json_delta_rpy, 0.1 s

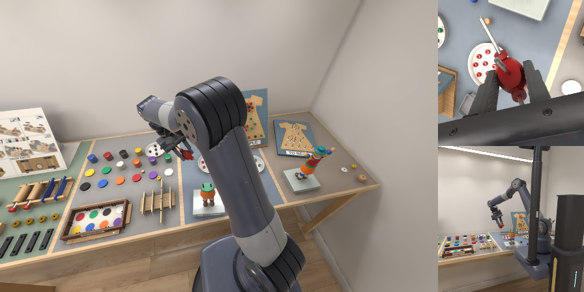R 468 176 173, -15 -35 -92, -48 84 -24, 34. Base. Camera 19 138 700, 66 -14 -74, -21 -98 0

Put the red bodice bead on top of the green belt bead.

{"arm": {"position": {"x": -13.2, "y": -2.0, "z": 4.9}, "rotation": {"roll": -1.4, "pitch": 3.3, "yaw": 5.6}, "grip": 0.20}}
